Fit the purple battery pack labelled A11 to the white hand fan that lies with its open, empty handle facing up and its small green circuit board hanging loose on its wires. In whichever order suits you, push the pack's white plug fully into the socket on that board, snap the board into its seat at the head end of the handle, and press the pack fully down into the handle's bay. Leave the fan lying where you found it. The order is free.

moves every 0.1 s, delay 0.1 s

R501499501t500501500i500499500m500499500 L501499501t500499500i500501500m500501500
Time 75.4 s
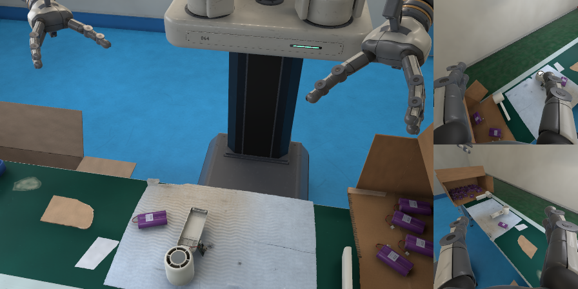C544 R421607435555528422420490440126t500425646i512574647m488574647e410590493 L547587359445546430431522569126t500575645i512426647m488426647e581566425

R505501496501499503500t500509500i500491500m500491500 L500500501501499500500t500491500i500509500m500509500
R513504489503497507500t500512500i500488500m500488500 L500501502503498499500t500488500i500512500m500512500
R521508481505496511500t500511500i500489500m500489500 L499503503505497498500t500489500i500511500m500511500
R526510476507495514500t500508499i500490499m500490499 L499505504506497498500t500491500i500511500m500511500
R528511474508495516500t500507500i500489500m500489500 L498506505506496498500t500493500i500511500m500511500
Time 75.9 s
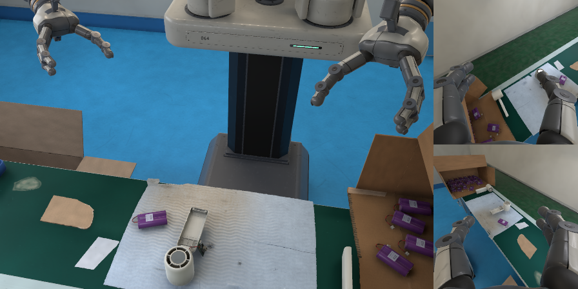C544 R426610431555536425424486437109t500436646i512562647m488562647e415588488 L547588359447549431430521568109t500564646i512437647m488437647e580566425

R528511474508494517500t500506500i500489500m500489500 L498506506507495497500t500494500i500511500m500511500
R529511474508494516500t500506500i500488500m500488500 L498507506508495497500t500494500i500511500m500511500
R529511473507494516500t500507500i500489500m500489500 L498507505509495497500t500494500i500511500m500511500
R530512473507495516500t500508500i500489500m500489500 L498507505508495497500t500493500i500511500m500511500
R529512473507495516500t500508500i500488500m500488500 L498506506508495497500t500492500i500511500m500511500
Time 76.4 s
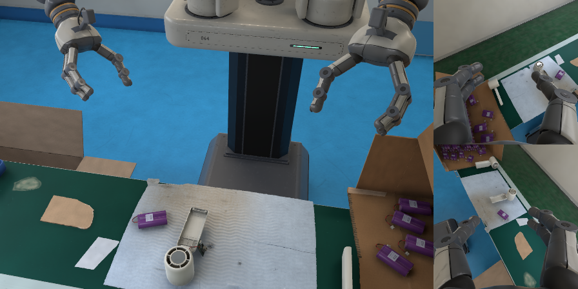C544 R442618415547564439439475425081t500447646i512545647m488545647e429582471 L546593362457562434425515564081t500553646i512455647m488455647e575564426

R529511474508494516500t500508500i500488500m500488500 L498506506508495497500t500491500i500512500m500512500
R530511474508494516500t500509500i500488500m500488500 L498507505508495497500t500491500i500505500m500505500
R530512473507494516500t500509500i500488500m500488500 L498507505508495497500t500491500i500505500m500505500
R530512473507494516500t500510500i500488500m500488500 L498507506508495497500t500491500i500504500m500504500
R530512473507495516500t500512500i500494500m500494500 L498507506509495497500t500500499i500502499m500502499
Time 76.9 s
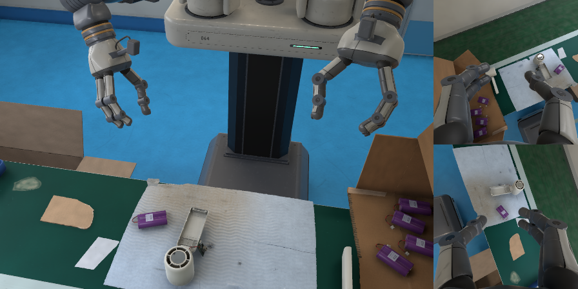C544 R457625401532583455456471415051t500460646i512528647m488528647e448578452 L546598365466573440420510558058t500541646i512466647m488466647e570561425

R530511474508495516500t500512500i500495500m500495500 L498507505509495497500t500491498i500510498m500510498
R530512474508494516500t500513500 L498507505508495497500t500496500i500501500m500501500
R530512473507494516500t500504499i500495499m500495499 L498507505508495497500t500495500
R530513473507494516500t500513495i500488496m500488496 L497506506508495497500t500494500i500502500m500502500
R530513474507494516500t500505499i500497499m500497499 L498506505507495497500t500498500i500498500m500498500
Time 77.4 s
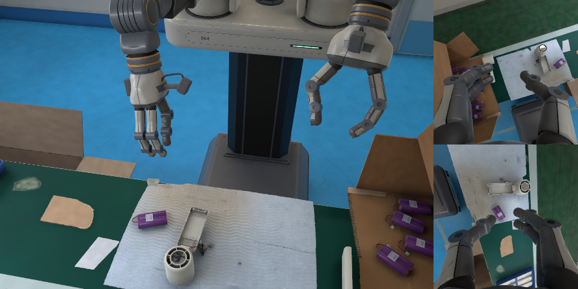C544 R471633386509595470473473407029t500474645i512520646m488520646e469577431 L545602367476583450415507552046t500534645i512470647m488470647e564560422

R530513474508494516500t500513497i500493498m500493498 L498505505506496497500i500499500m500499500
R530512474507494516500t500498502i500506502m500506502 L498505504506497498500
R530512474507495516500 L499504504506497498500
R528512476507495515500t500494502 L499503503505497498500
R525511478506495513500 L499503503504497499500
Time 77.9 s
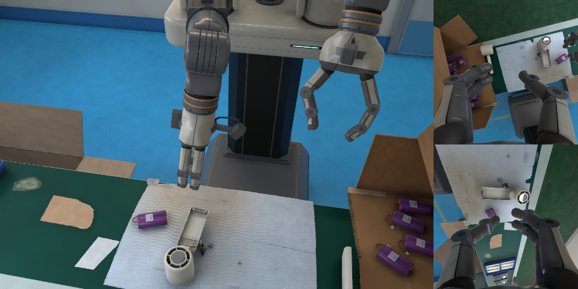C544 R486640372483597484490482402022t500480645i512519646m488519646e494582409 L544606369483589458412505546045t500531645i512470646m488470646e560559419

R521509482505496511500 L499502503503498499500
R516506487503497508500i500501500m500501500 L499501503503499499500
R511504492503498506500 L499500502502499499500
R506502496 L499500502
R503499498500499501500
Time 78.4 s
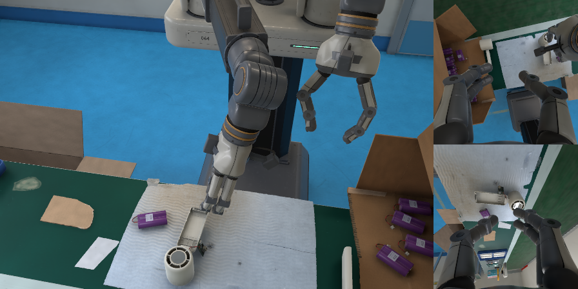C544 R495645364468594491498490401025t500478645i512521647m488521647e511587396 L544607370486591462410505544045t500531645i512470646m488470646e558559417

hold
hold
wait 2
L500498501
R499498502 L500497502
R499497502
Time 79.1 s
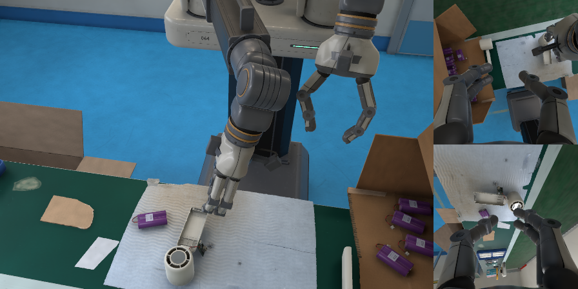C544 R495645364468594490499489401025t500478645i512521647m488521647e512587395 L544607370486591462410505544045t500531645i512470646m488470646e558559417

hold
hold
R500499501
R500501501 L500501501
R500506501e500508499 L500506501e501507500
R500514501e500515499 L500513501e500515500
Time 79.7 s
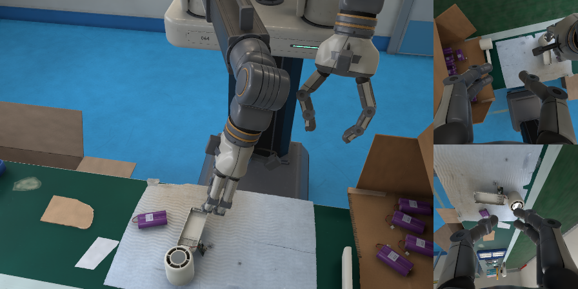C544 R495645364468594490499489401025t500478645i512521647m488521647e511587395 L544608371486591462410505544045t500531645i512470646m488470646e558559417

R500520501e500522499 L500520501e500521500
R500525501e500525499 L500525501e501526500
R500523501e500524499 L500523501e500524500
R500520501e500522500 L500520501e501521500
R500518501e500520499 L500518501e500520500
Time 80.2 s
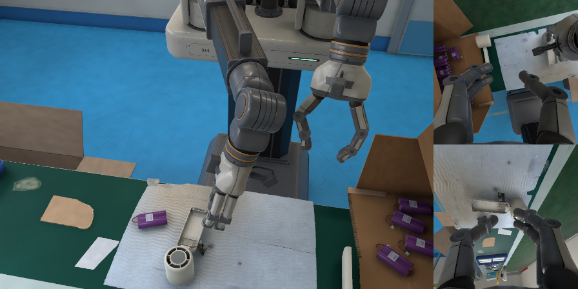C544 R495657364468594490499489401025t500478645i512521647m488521647e511598395 L544619370486591462410505544045t500531645i512470646m488470646e558570417

R500520501e500522499 L500520501e500521500
R500519501e500521499 L500519501e500520500
R500518501e500519499 L500518501e499520500
R500518501e500520499 L500518502e500520500
R500517501e500519499 L500517502e500519500
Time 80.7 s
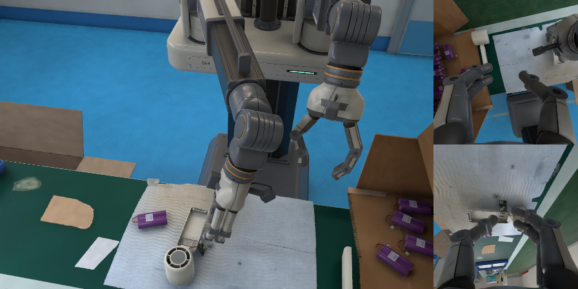C544 R495668364468594490499489401025t500478645i512521647m488521647e511609395 L544630370486591462410505544045t500531645i512470646m488470646e558581417

R500515501e500517499 L500515501e499517500
R500512501e500515499 L500512501e500515499
R500506501 L500506501
hold
hold
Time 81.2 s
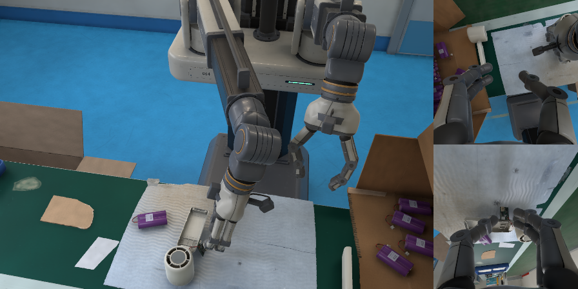C544 R495674364468594490499489401025t500478645i512521647m488521647e511617395 L544637371486591462410505544045t500531645i512470646m488470646e558589417

L500500501
hold
hold
R497505501
R494513501
R492516501
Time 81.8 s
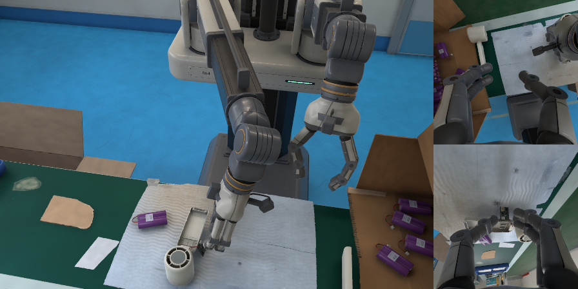C544 R494675364468594490499489401025t500478645i512521647m488521647e511618395 L544637371486591462410505544045t500531645i512470646m488470646e558589417

R493515501
R495511501
R497508501
R498504501
hold
